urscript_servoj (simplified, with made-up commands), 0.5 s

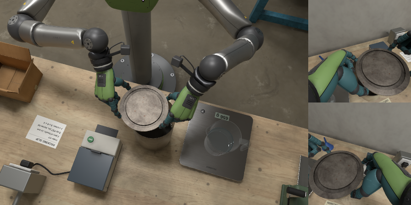R joints 87 17 -69 97 53 -81 93, 583 87 1181, 6 48 -87, 99 -13 0, 60, tips 9 -4 123, 11 99 124, 6 44 73, -10 41 64, -22 39 59. L joints 67 52 -40 99 79 -77 42, 596 221 1182, -3 -49 -87, -100 8 -1, 59, tips 10 3 123, 11 -98 124, 6 -44 73, -10 -41 65, -22 -40 58. Camera 874 230 2033, -34 -5 -94, -16 99 0
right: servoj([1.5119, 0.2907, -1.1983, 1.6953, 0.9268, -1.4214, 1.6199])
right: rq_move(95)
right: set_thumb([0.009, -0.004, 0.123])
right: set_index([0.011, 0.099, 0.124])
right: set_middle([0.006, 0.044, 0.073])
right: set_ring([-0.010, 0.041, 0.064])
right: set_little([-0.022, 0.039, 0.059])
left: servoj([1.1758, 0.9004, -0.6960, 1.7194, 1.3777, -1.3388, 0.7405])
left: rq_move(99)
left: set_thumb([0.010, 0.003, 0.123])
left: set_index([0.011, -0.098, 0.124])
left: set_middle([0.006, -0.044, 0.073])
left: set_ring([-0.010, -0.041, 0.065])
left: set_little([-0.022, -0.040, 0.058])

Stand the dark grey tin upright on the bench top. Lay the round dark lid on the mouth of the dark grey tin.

right: servoj([1.5058, 0.1927, -1.2248, 1.5802, 0.8871, -1.3679, 1.6087])
right: rq_move(135)
right: set_thumb([0.015, 0.000, 0.124])
right: set_index([0.015, 0.093, 0.126])
right: set_little([-0.021, 0.039, 0.059])
left: servoj([1.1520, 0.9094, -0.6813, 1.6321, 1.4180, -1.3147, 0.6200])
left: rq_move(139)
left: set_thumb([0.015, -0.001, 0.124])
left: set_index([0.015, -0.091, 0.126])
